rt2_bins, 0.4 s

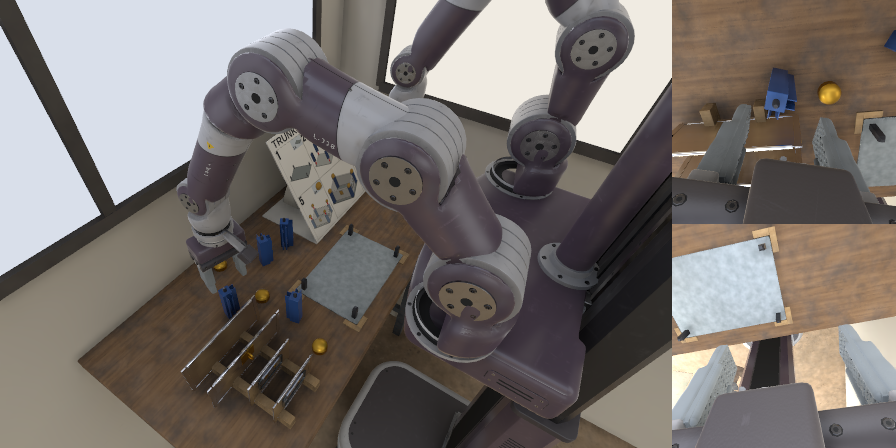R 315 -153 258, 0 0 -100, 0 -100 0, 94. L 482 231 134, -1 0 -100, -27 -96 0, 58. Base. Camera 66 523 756, 35 -62 -70, -84 -54 5

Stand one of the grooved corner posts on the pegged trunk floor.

0 128 128 128 128 128 128 0 130 129 122 128 128 127 98 128 128 128
